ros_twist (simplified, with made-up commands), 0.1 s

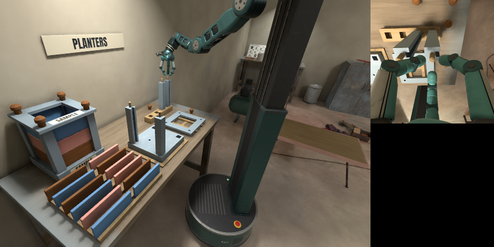R 470 -397 1064, 0 0 -100, -85 -53 0, 27, tips 0 -22 153, 19 11 152, -19 11 152. Base. Camera 301 893 1398, 1 -87 -50, -100 -5 6

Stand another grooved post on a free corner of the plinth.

twist: {linear: {x: 0.001, y: -0.003, z: -0.043}, angular: {x: 0.00, y: 0.00, z: 0.00}}
gripper: {position: 0.025}
thumb: {thumb_x: 0.000, thumb_y: 0.030, thumb_z: 0.000}
index: {index_x: -0.026, index_y: -0.011, index_z: 0.005}
middle: {middle_x: 0.020, middle_y: -0.008, middle_z: 0.000}
cmd_vel: {linear: {x: 0.000, y: 0.000}, angular: {z: 0.00}}
